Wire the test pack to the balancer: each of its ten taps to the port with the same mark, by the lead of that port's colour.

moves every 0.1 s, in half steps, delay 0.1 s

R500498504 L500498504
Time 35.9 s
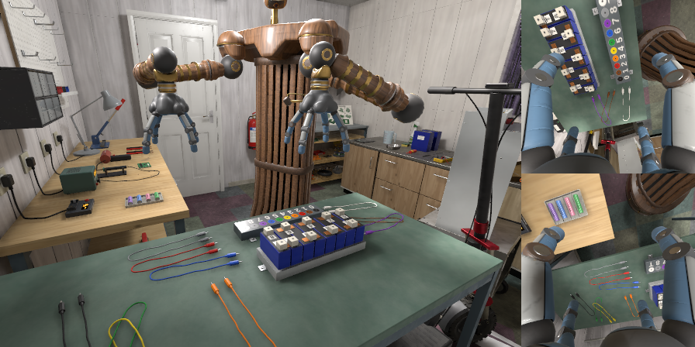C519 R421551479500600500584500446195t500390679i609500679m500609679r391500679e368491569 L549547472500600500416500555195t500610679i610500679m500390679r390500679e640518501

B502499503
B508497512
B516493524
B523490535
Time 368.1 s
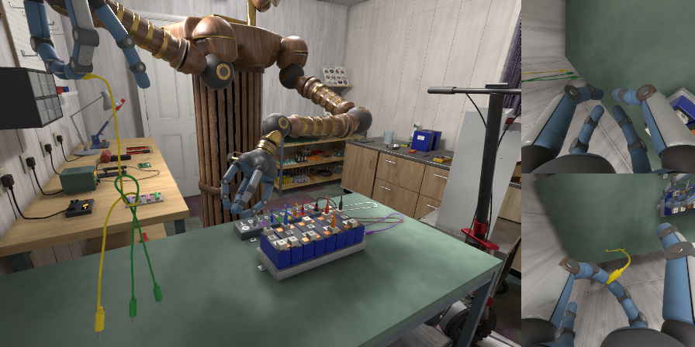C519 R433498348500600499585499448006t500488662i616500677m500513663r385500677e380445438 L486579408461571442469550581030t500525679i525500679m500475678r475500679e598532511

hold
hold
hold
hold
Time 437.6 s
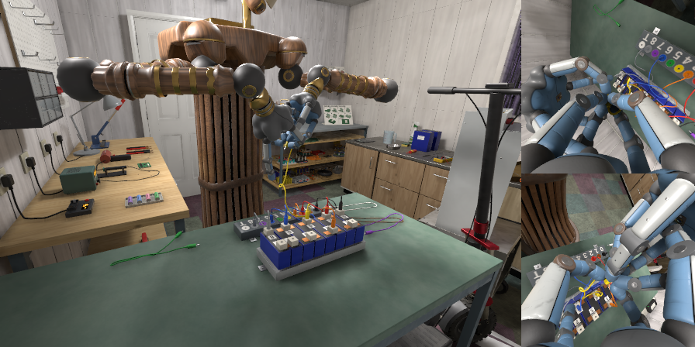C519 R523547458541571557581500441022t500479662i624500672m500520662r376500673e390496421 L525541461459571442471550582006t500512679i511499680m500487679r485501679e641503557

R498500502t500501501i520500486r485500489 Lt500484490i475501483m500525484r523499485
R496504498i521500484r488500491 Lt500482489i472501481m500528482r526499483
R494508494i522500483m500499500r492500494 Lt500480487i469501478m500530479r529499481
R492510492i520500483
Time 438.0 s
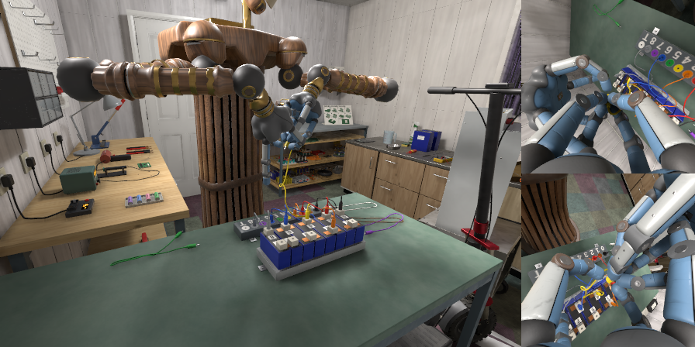C519 R523548457541571557581501441025t500478663i632500668m500523663r357500660e389497421 L525541461460571443472550582006t500513679i512499680m500487680r485501679e641503556

R487514487i520500482
R481526479i516500485e488520511 Lm500530480
R472524467i512500487e481518515 L500506504498504498500
R464502456i501500499e477510517 L500514508495514488500t500485491i476501484m500524485r522499486
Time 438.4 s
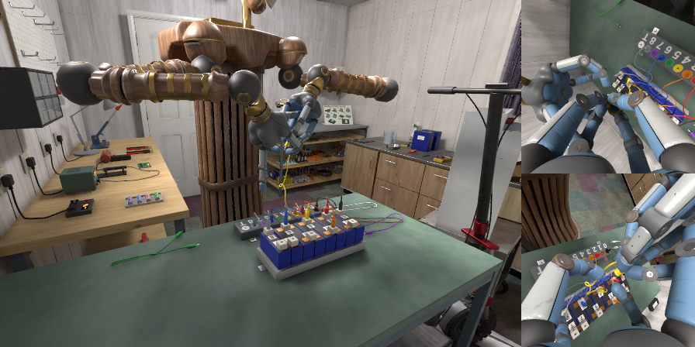C519 R520552453541571557581500441024t500478663i651500652m500522662r354500658e387499423 L525541461460571443472550582006t500512679i512499680m500487679r486501679e641503556

R457474446i494500506e477490515 L500526510495526474500t500486492i477501486m500522487r521499488
R455446444i494500506e477472513 L501538512496536462500t500485491i476501484m500524485r522499486
R448444448498502506500i494500506e477460513 L503546516496544458500t500483489i473501481m500527483r525499484
R434470457497508514500e467452522 L503550518496550456500t500481488i470501479m500529481r527499482
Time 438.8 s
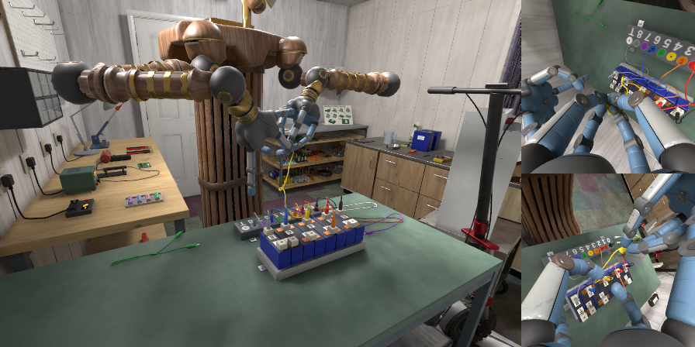C519 R511547441542571557581500441024t500478663i649500655m500522662r354500658e380497427 L525548462463577448497555584006t500513679i512499680m500487680r485501679e640495553

R427508475493514522500 L503550518498554456500t500480487i469501478m500530479r529499481
R422548496489520529500 L503550516502556458500t500480488m500530480
R420574508486522533500 L503552516502556460500
R422582510486524533500e468454534 L503552516504558462500e459452444
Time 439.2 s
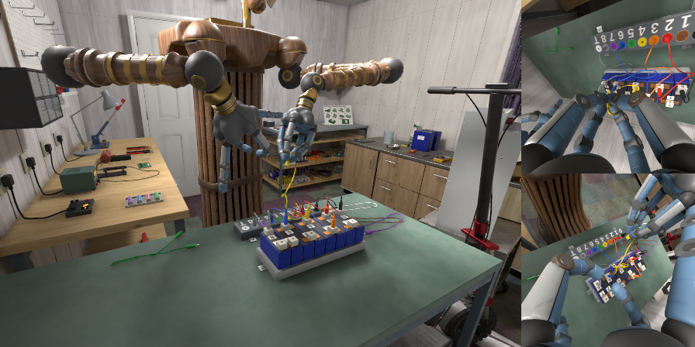C519 R495549434536579549574509433024t500478663i646500657m500522662r354500658e371488434 L526560466472587461547548574006t500512679i511499680m500487679r486501679e636481544

R422582510483526531500e473454531 L503552518506560464500e459456446
R422582510481526531500e475460531 L505552516506560466500e459468446
R422580512481526529500e481468527 L503552516509562470500e455478446
R422580512481528527500e483476523 L503552516511562471500e451486446
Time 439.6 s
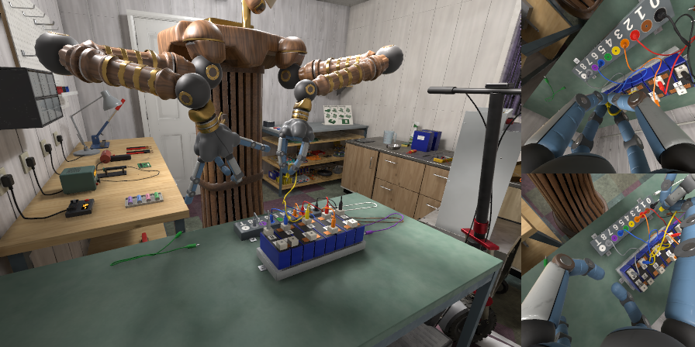C519 R477569435524591533556515418024t500478663i646500658m500522662r354500658e364479442 L527572469482595475585527544006t500512679i511499680m500487680r486501679e628473532

R420582510481528527500 L503552514511562473500e451494446
R422582512479528525500 L501550514513564477500e452502448
R424580512477528523500 L501552514515562479500e454512450
R430576511477528521500 L503554514515556483500e458520456
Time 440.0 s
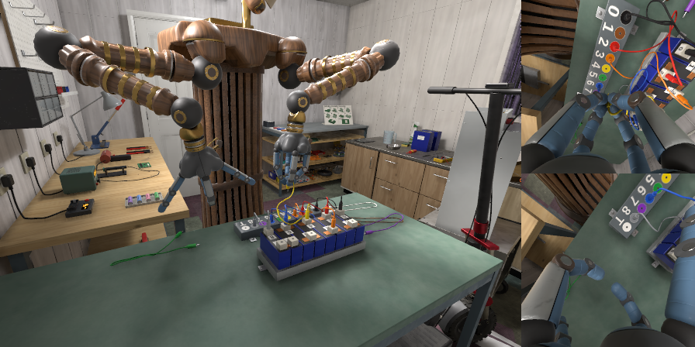C519 R459588435511598515534511407024t500478663i646500658m500522662r354500658e359476448 L528584472493599490600507499006t500512679i511499680m500487680r486501679e618471521

R442570509481524517500 L503558512512540489500e464530464
R464560506488514511500 L500560508506518494500
R482542505494504506500 L500550506500504498500
R494520504 L502524504t500485491i476501484m500524485r522499486
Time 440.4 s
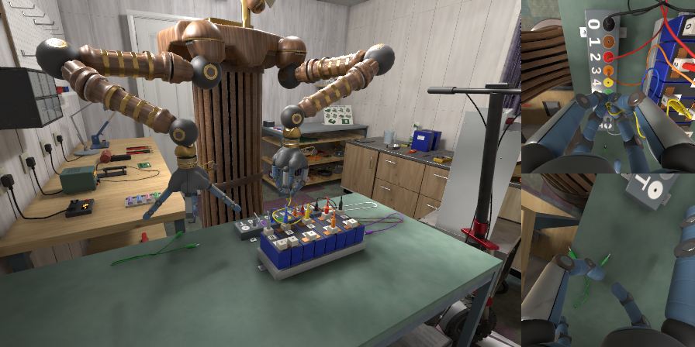C519 R446604436501600501517501401024t500478663i646500658m500522662r354500658e356484452 L528597475500600501595500470006t500512679i511499680m500487680r486501679e611477513

Li477501485m500522486r521499487
Lt500486491
L500498504500500500500
hold
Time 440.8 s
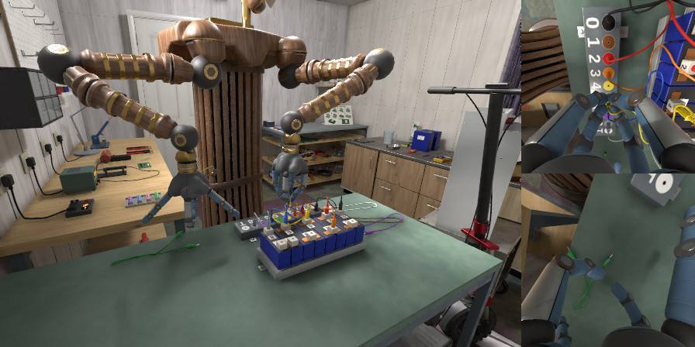C519 R445607436500600500517500401024t500478663i646500658m500522662r354500658e355486452 L528601475500600500595500470006t500513679i512499680m500487680r485501679e611479513

hold
hold
L500514502
L498528502
L498532504e496522494
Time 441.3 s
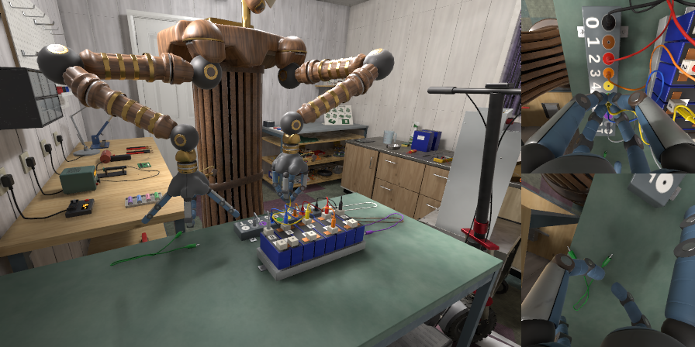C519 R445607436500600500517500401024t500478663i646500658m500522662r354500658e356486451 L528602475500600500595500470006t500513679i512499680m500487679r485501679e611480512

L498532504e496518494
L498528502
L500522502498500500500
L500516504
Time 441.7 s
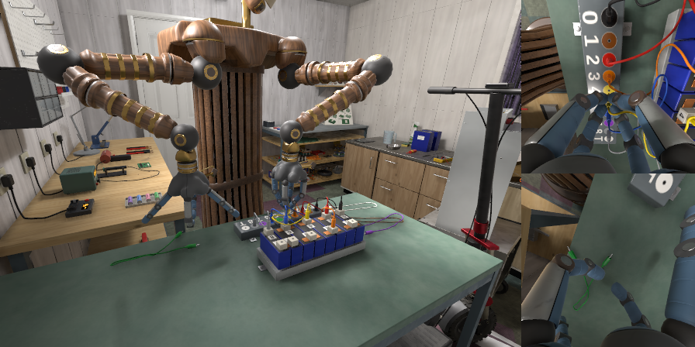C519 R445607436500600500517500401024t500478663i646500658m500522662r354500658e355486451 L528609475500600500595500470006t500513679i512499680m500487679r485501679e609485511

L500510504
L500508504
L500508502
hold
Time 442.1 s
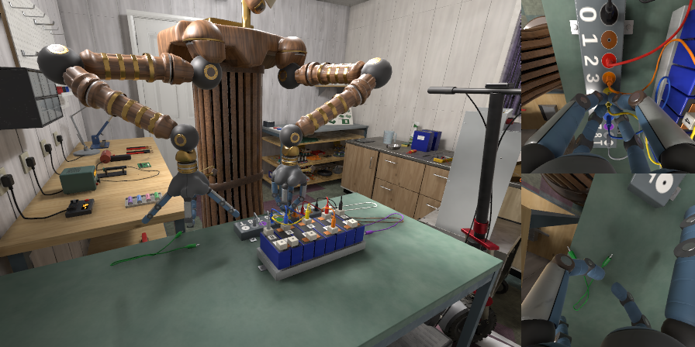C519 R445607436500600500517500401024t500478663i646500658m500522662r354500658e356486451 L528612475500600500595500470006t500513679i512499680m500487679r485501679e609488511

Lt500485491i476501484m500524485r522499486
Lt500483490i473501482m500526483r525499484
Lt500481488i471501479m500529481r527499482
L500502504t500480488i469501478m500530480r528499481
L502508502
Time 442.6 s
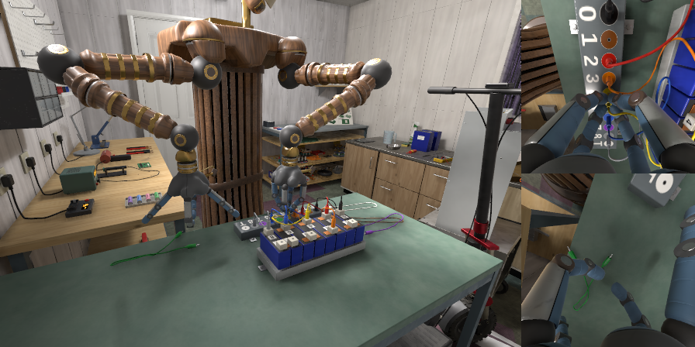C519 R445607436500600500517500401024t500478663i646500658m500522662r354500658e356486451 L528613475500600500595500470006t500513679i511499680m500487679r486501679e609488511

L502514502
L502520502
L500522502
L500528502
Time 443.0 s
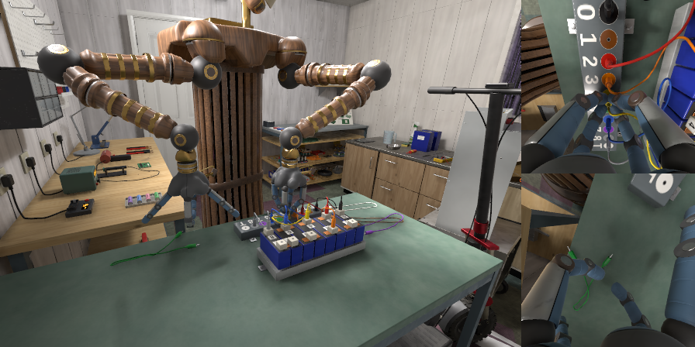C519 R445607436500600500517500401024t500478663i646500658m500522662r354500658e356486451 L528615475500600500595500469006t500513679i511499680m500487679r486501679e609489511

L500532502e490518492
Le492516494
L500526502
hold
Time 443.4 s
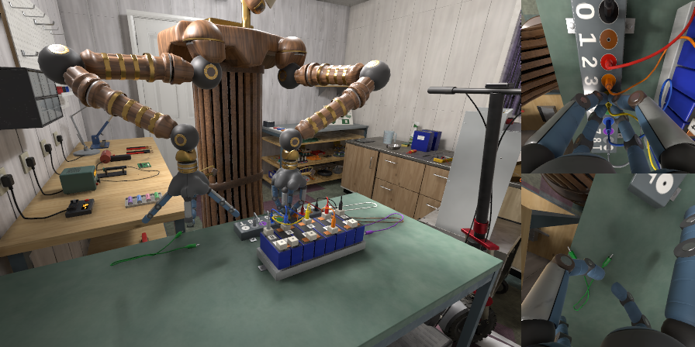C519 R445607436500600500517500401024t500478663i646500658m500522662r354500658e356486451 L528616475500600499595500470006t500513679i511499680m501487679r486501678e609490510

hold
L500516504
L500506504
L500502502
L500500502
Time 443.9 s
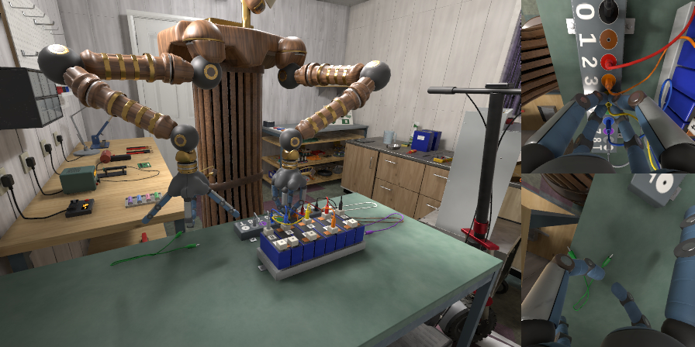C519 R445607436500600500517500401024t500478663i646500658m500522662r354500658e356486451 L528616475500600500595500469006t500513679i511499680m501487679r486501678e609490511

L500498502
L500496502
Lt500482489i473501482m499527483r525499484
Lt500485492i477501486m499522487r521499488
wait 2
R500528502500494500500 L500502502t500488492i480501487m499519488r518499489
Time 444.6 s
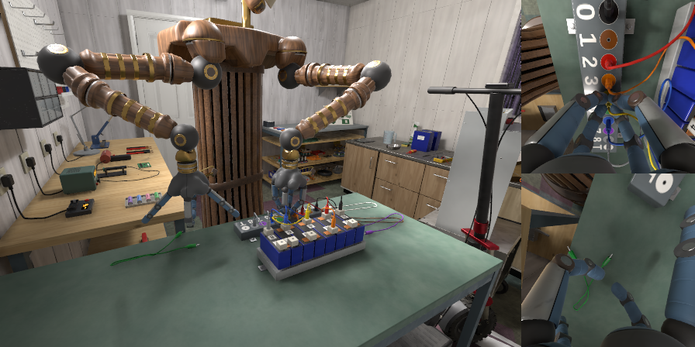C519 R445607436500600500517500401024t500478663i646500658m500522662r354500658e355486451 L528615475500600500595500470006t500513679i512499680m501487680r485501679e609490511

R500558500500486498500 L500504502t500497496i493501493m499507494r507499494
R502568500498482498500 L500504502t500508499i508501498m500494498r495499499
R502566500498482500500 L500500502t500511500i513501499m500489500r490499500
R500558500 L500484504t500512501i514501500m499487501r489499501
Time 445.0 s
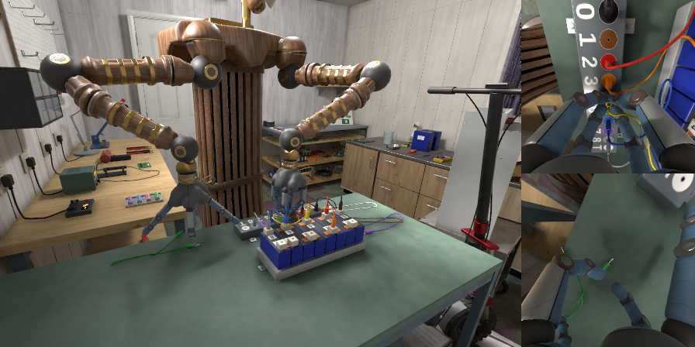C519 R445617436501600500525500403024t500478663i646500658m500522662r354500658e357493450 L528616475500600500595500470009t500515678i513499679m501486678r485501678e609490511

R500548502 L500466504t500510501i509500501m499491501e500474500
R500534504 L500460504t500504500m500496500r497500500e500468500
R500524504 L500456504t500499500i500500501
R500518504 L500442504i499500500m500501500r501500500
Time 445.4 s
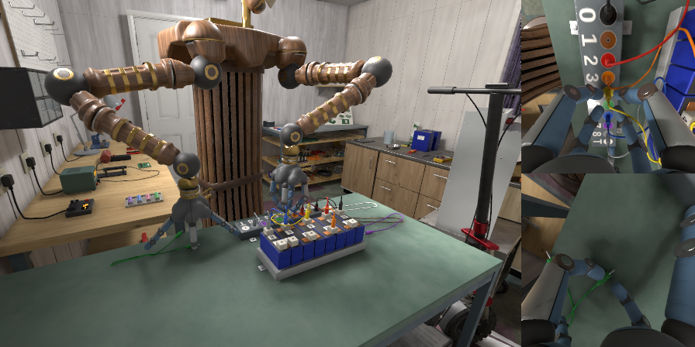C519 R445628435500600500529500404024t500478663i646500658m500522662r354500658e358502449 L528610474500600499595500470033t500527679i525500679m500475679r474500679e610485511

R500514502 L500426502i499500500e506452510
R500508502e506504494 L498414498e505442512
L496414492500496502500e505448512
R500500502m500500501 L485432471498478510500e509474512
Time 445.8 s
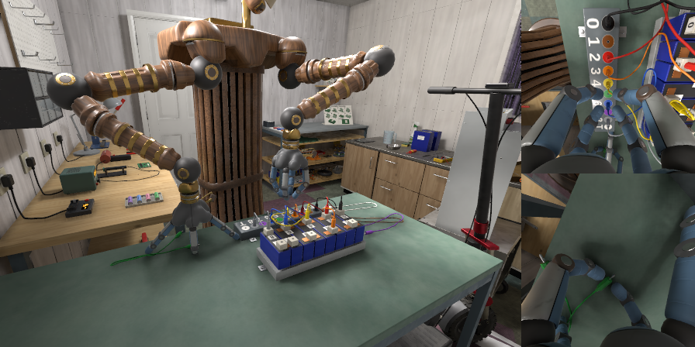C519 R445632436500600500529500404023t500479662i646500658m500522662r354500658e359504449 L528595474500600499595500470030t500525679i525500679m500475679r475500679e611475514

Rt500499501 L472456449495458520500e510504510
L465470434493448526500e516528509
L460474426495444530500e510536504
Rt500499501 L458476424497444532500e508540502
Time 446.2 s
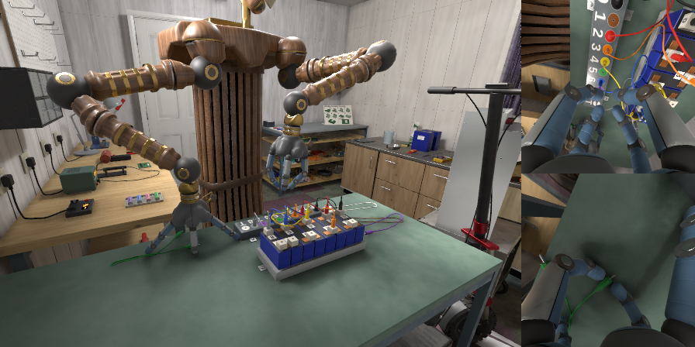C519 R445632436500600500529500404023t500479662i646500658m500521662r354500658e359504448 L522583463488599494599512496030t500525679i525500679m500475679r475500679e614473516

L458478424500444534500e508546502
Rm501501501 L458480424502444534500e506550500
L460484426504446536500e498552496
Re502506498 L458488424508448538500e494558492
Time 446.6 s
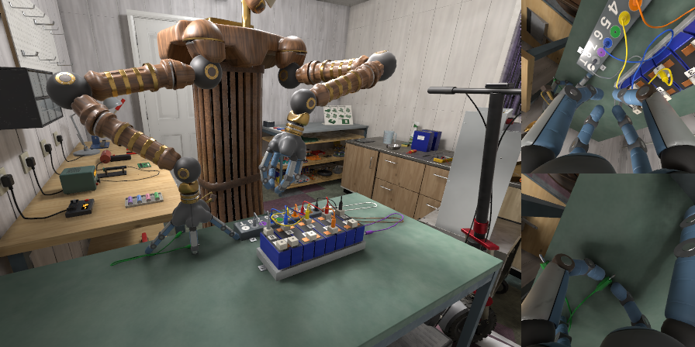C519 R446632435500600500529500404023t500479663i646500658m500521662r354500658e359504448 L513578445469594485586535537030t500525679i525500679m500476679r475500679e615482516

L456490422510450538500e487566489
Rt500499501 L456494420512450539500e481566487
L456502422514452541500e477572487
Rm500500501 L461502428514458537500e473568487
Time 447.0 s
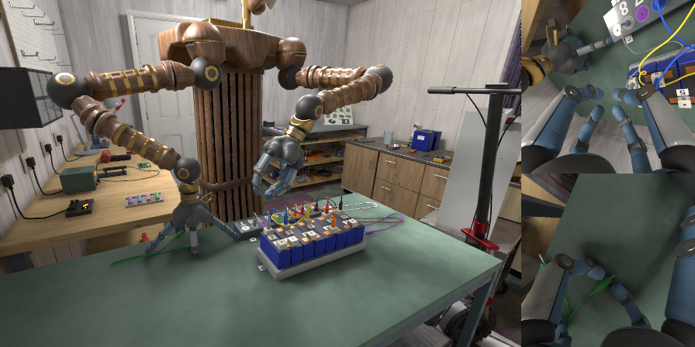C519 R445632435500600500529500404024t500478663i646500658m500522663r354500658e359504449 L503576427451584476553550569030t500525679i525500679m500476679r475500679e612495514

L465506438514464533500e473564489
L474504453511472528500
L481502471507482520500
Rm499501501 L491502486502490510500
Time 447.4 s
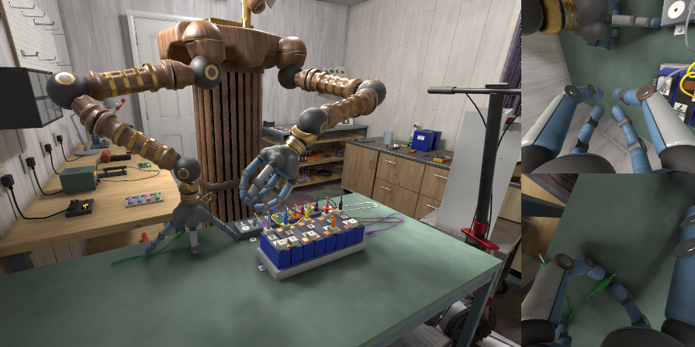C519 R445632435500600500529500404024t500478663i646500658m500521663r354500658e359504449 L496576412438573470518550584030t500525679i525500679m500476679r475500679e607507511

L498500498
hold
hold
R500500504t500502501m500498501
